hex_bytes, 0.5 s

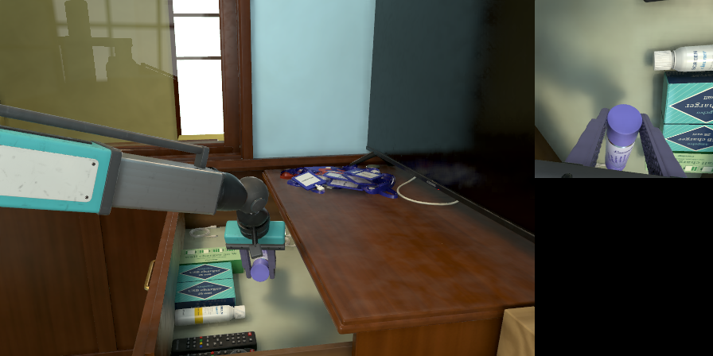R -21 498 898, 6 89 45, -100 2 9, 45. Camera 1205, 0 28 96, 100 1 0

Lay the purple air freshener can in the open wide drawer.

9077A9A8C7F66AD860BC8
